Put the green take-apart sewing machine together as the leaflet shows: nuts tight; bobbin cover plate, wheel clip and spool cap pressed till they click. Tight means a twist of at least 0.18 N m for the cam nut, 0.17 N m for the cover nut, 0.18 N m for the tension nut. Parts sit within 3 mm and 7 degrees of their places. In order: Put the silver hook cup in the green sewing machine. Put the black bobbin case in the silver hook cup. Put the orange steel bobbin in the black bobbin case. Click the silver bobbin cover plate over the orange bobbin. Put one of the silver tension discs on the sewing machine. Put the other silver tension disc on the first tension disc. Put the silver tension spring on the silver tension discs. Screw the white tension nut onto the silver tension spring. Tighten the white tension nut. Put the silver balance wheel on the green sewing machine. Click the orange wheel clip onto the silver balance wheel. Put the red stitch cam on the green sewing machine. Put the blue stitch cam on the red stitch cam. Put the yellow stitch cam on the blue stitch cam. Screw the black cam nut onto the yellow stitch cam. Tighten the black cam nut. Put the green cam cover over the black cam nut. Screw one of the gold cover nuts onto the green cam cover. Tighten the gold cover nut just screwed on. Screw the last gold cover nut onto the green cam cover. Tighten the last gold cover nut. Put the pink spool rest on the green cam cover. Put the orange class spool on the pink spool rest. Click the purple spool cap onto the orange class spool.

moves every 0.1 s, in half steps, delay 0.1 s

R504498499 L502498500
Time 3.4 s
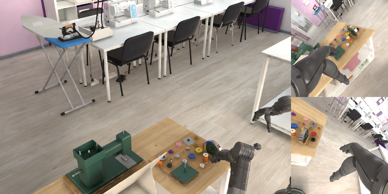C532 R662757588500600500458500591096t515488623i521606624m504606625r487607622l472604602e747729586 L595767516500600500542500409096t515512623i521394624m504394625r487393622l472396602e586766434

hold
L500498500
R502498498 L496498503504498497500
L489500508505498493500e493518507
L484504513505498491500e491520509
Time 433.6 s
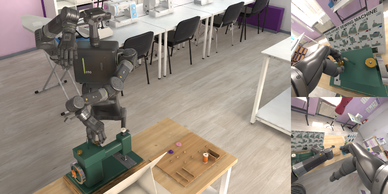C532 R413654580501600500493500400096t515488623i521606624m504606625r487607622l472604602e361649645 L437749545500600500407500536017t515468623i524436625m506435625r490460565l479461558e453712621

Lt503473489i498515495m499515494r500500497l501499498
Li497516495m500516494l501499498
Lr500500497l500499498
Lt504473488r500500497l500500498
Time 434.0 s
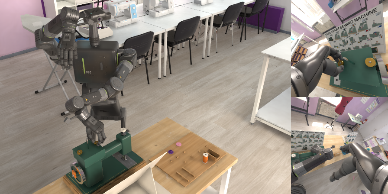C532 R413654580501600500493500400096t515488623i521606624m504606625r487607622l472604602e361649645 L436749545500600500407500536015t515467623i524437625m505437624r490460561l479460555e453712621

hold
Lt504472488r500499497l500499498
hold
L503498506
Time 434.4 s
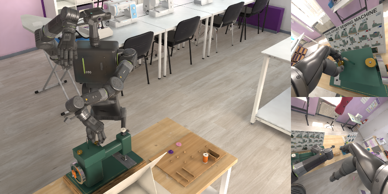C532 R413654580501600500493500400096t515488623i521606624m504606625r487607622l472604602e361649645 L436748545500600500407500536015t515467623i523437625m505437625r490460558l479460553e453712621

L505498505
Lt503472488r499499499l500499499
hold
hold
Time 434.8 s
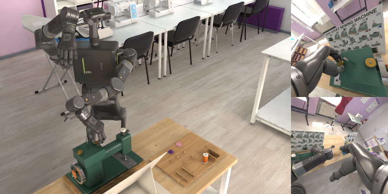C532 R412654580501600500493500400096t515488623i521606624m504606625r487607622l472604602e361649645 L437749545500600500407500536015t515467623i523437625m505437625r490459556l478458551e454713621

L503496504500512500500m500514493r500498499e526502496
L503496504500526500500
L503498506500536500500
L503498504500540500500
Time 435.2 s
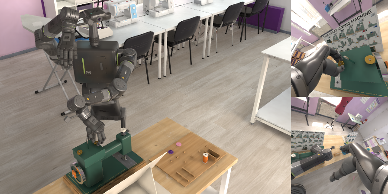C532 R412654580501600500493500400096t515488623i521606624m504606625r487607622l472604602e361649645 L437748545500600500411500546015t517467623i523437625m505438625r490457556l478458551e459714620

L503498504500540500500
L503498504500540500500e550516498
L500496502500540500500t497472487m500512494
L500496502500542500500
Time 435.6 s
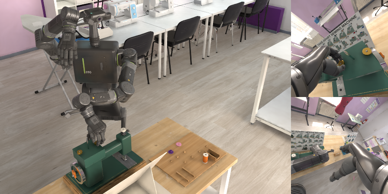C532 R413654581501600500493500400096t515488623i521606624m504606625r487607622l472604602e361649645 L437749545500600500427500568014t521467623i523437625m505439624r490457556l478458551e469720620

L500496502500542500500t494472488m500511495
L500496502500540500500
L500496502500530500500
L500498502500522500500t492472488
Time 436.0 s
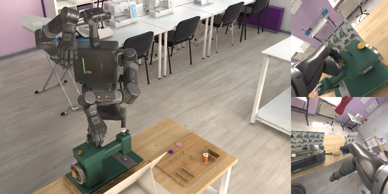C532 R413654580501600500493500400096t515488623i521606624m504606625r487607622l472604602e361649645 L437748545500600500448500586014t521467623i523437625m505439624r490457556l478458551e477722620

L500498502500516502500
L500498502500514502500t490473488i499516494
L501498504500514500500
L501498504500514500500
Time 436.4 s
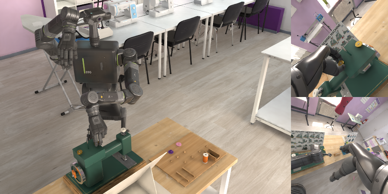C532 R413654581501600500493500400096t515488623i521606624m504606625r487607622l472604602e361649645 L437749545500600500457500590014t521466623i523437625m505439624r490457556l478458551e481723621

L500498502500514500500t489473487
L500496502500514500500
L501496504500514500500
L501498504500516500500t488473487i498515494
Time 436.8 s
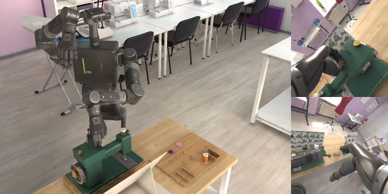C532 R413654580501600500493500400096t515488623i521606624m504606625r487607622l472604602e361649645 L437749545500600500465500594014t521466623i524437625m505439624r490457556l478458551e483724621

L501498504500516500500
L501496504500516500500t487473487
L502496502500514500500
L502498502500514500500
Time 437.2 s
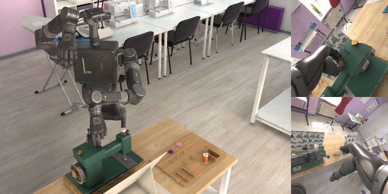C532 R413654580501600500493500400096t515488623i521606624m504606625r487607622l472604602e361649645 L437748545500600500475500597013t520466623i524437625m505438624r490457556l478458551e485725622

L501498504500498500500
hold
hold
Lt488474487i497513495m501514493
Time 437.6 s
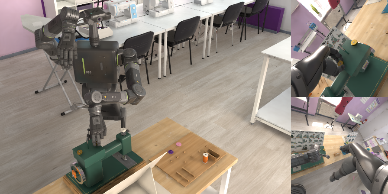C532 R412654580501600500493500400096t515488623i521606624m504606625r487607622l472604602e361649645 L436749545500600500475500597013t518466623i525438624m505437625r490457556l478458551e485725622

L505496503
L507496503500504500500
L508498501500516500500
L510498500500528500500
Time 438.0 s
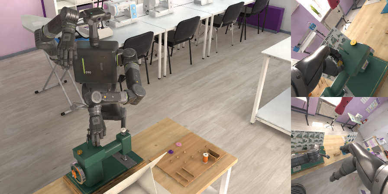C532 R412654580501600500493500400096t515488623i521606624m504606625r487607622l472604602e361649645 L436749545500600500476500597013t517465623i524439624m506436625r490457556l478458551e485725622

L503498504500500500500
hold
hold
Lt490475488i498510497m500517493
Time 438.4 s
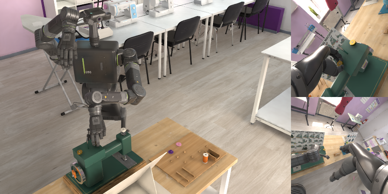C532 R412654580501600500493500400096t515488623i521606624m504606625r487607622l472604602e361649645 L436749545500600500478500598013t516465623i524440624m506435625r490457556l478458551e485725622

hold
L503498504500500500500
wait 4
Lt495486495i499505498m500510496
Lt499499500i500501500m500501500
L504498501t500501500i500499500m500499500
Lt499501500i500499500m500498500
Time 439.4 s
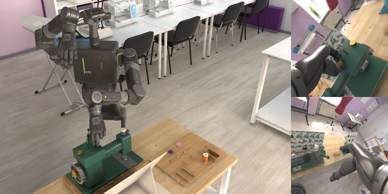C532 R413654580501600500493500400096t515488623i521606624m504606625r487607622l472604602e361649645 L436749545500600500478500598014t517466623i524439624m506435625r490457556l478458551e485725622

Lt498502500i500498500m500498500
Lt498502500i500497500m500497500
Lt498508500i500493500m500495500r500501502l500501501
Lt498509500i499492500r500502506l501502505
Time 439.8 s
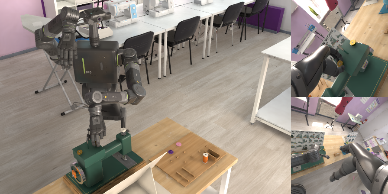C532 R413654581501600500493500400096t515488623i521606624m504606625r487607622l472604602e361649645 L436749545500600500478500598019t517469623i525437625m506432625r490457556l478458551e485725622

Lt498509501i499494501m501499500r500502504l500502504
Lt499503501i499498501r500503504l501502504
L497496505r500502504l500501504
hold
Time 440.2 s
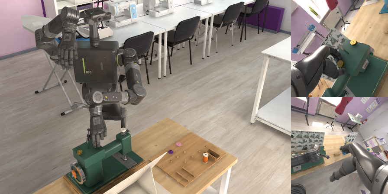C532 R413654580500600500493500400096t515488623i521606624m504606625r487607622l472604602e361649645 L437749545500600500478500598034t515478624i524429625m506429625r490459560l478460555e485725622

hold
Lr500500502l501500502
L500494502
L500490502r500499501
L498484502r500499501
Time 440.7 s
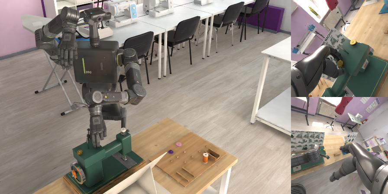C532 R413654580500600500493500400096t515488623i521606624m504606625r487607622l472604602e361649645 L437748545500600500478500598032t515477625i524430626m507429625r490461565l479461559e485725622

L498480502
L498478502
L500478502
L498480502
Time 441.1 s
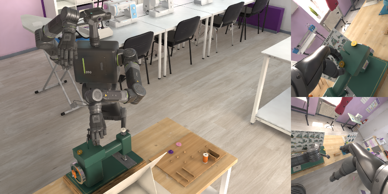C532 R413654580500600500493500400096t515488623i521606624m504606625r487607622l472604602e361649645 L436745545500600500478500598032t515477625i524430626m507429625r490460566l479461560e485723621

hold
hold
L500498502
hold
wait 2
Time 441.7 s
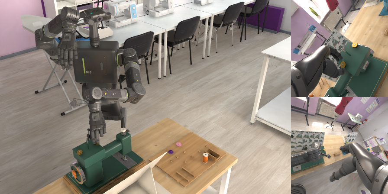C532 R413654580500600500493500400096t515488623i521606624m504606625r487607622l472604602e361649645 L436743545500600500478500598032t515477625i524430626m507429625r490460566l479461560e485722621

hold
L498498502
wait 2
Li500499500
Lt500507501i499491502m499507496
Lt499519502i496478502m498522480
Lt500527500i494472499m499525463
Lt500527498i493475497m501517460
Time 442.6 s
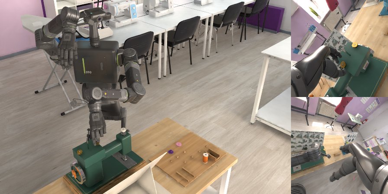C532 R413654580500600500493500400096t515488623i521606624m504606625r487607622l472604602e361649645 L436743545500600500478500598044t515489626i522415628m504445613r490460566l479461560e485722621

Lt501519497i495485496m501506470
hold
Lt500504499m500501494
Lm500501497
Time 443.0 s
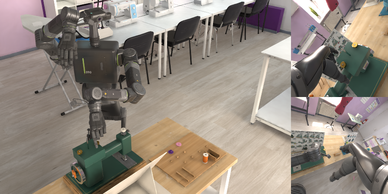C532 R413654580500600500493500400096t515488623i521606624m504606625r487607622l472604602e361649645 L436743545500600500478500598070t515511623i516395624m506456577r490460566l479461560e485722621

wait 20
L501496504i500502501
L510490513500502502500t500494502i500512502
L526484524501504504500t500489501i500517498
L545478542499506508500t500489501
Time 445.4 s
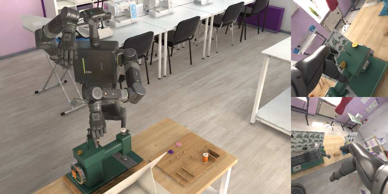C532 R413654580501600500493500400096t515488623i521606624m504606625r487607622l472604602e361649645 L437743546500600500479500598069t515511623i515398625m506457574r490460566l479461560e486722621

L561476555500506512500t500489499i500510490
L575476565500508516500t500491495i501510484
L586476574503512518500t500489490i501510487
L595478578503514520500t500488484i500503493e613522562
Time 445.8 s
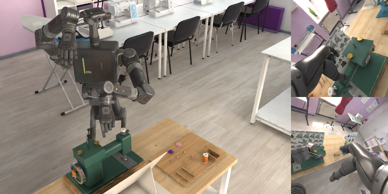C532 R413654581501600500493500400096t515488623i521606624m504606625r487607622l472604602e361649645 L448739555492600500483499599044t515496623i516418616m506457574r490460566l479461560e500727626

L595482580503514522500t500493489i500501498e612518572
L597486578501514522500t500496492
L597492576501514522500t499500500
L598496574503512520500t500494499i500506499m500500498r500500498l500500498
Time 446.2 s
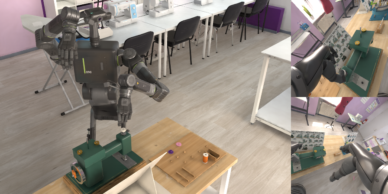C532 R413654581500600500493500400096t515488623i521606624m504606625r487607622l472604602e361649645 L467735570478598502493497600031t516485609i516422608m506457574r490460566l479461560e522731640

L600502574503512520500t500499500i500501500m501500500r500500501l500500499
L602508571503512518500t501495498i501504499m500500499r500500499l500500499
L601514567502510514500t501501498i500497500m500500501r500500501l500500501
L590518557502506510500
